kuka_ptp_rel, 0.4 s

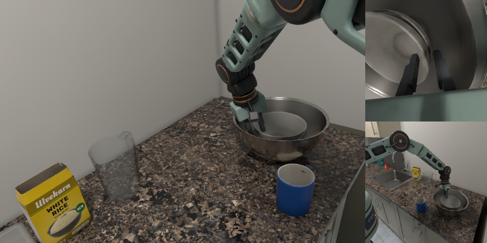R joints -19 64 -10 67 -11 52 11, 714 102 74, 5 -29 -96, -17 94 -29, 25. Torso joints 305. Camera 32 294 520, 88 3 -48, -3 -99 -12

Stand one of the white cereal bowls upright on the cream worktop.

PTP_REL {A1 0.01, A2 0.12, A3 0.02, A4 -0.22, A5 0.01, A6 0.16, A7 -0.03}
GRIP(0.0)
